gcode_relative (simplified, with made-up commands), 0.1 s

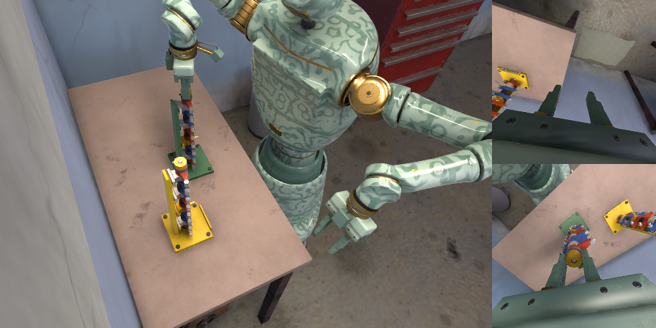R 435 -119 335, 0 0 -100, 63 77 0, 28. L 405 400 206, 42 -9 -90, 21 98 0, 48. Base. Camera 869 511 1018, -46 -40 -80, -74 67 8

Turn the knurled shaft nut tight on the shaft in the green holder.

T1 G91 G1 X0.0 Y0.0 Z0.0 A0.1 B0.1 C-11.0 S0.0
